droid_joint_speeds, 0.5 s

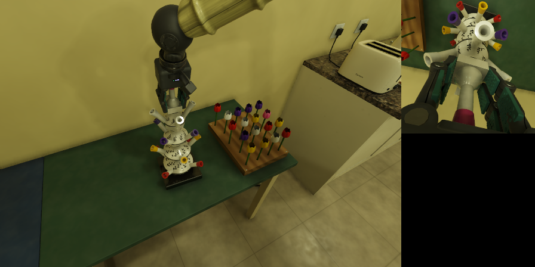R joints 146 15 17 93 -41 -50 63, 843 -246 340, 22 -14 -96, 55 84 0, 46. Torso joints 638. Base. Camera 506 109 706, 38 -58 -72, -82 -57 3

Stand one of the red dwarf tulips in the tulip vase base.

[0.00, 0.00, 0.00, 0.00, 0.00, 0.00, 0.00, 0.39, 0.000, 0.000, 0.000, 0.000]
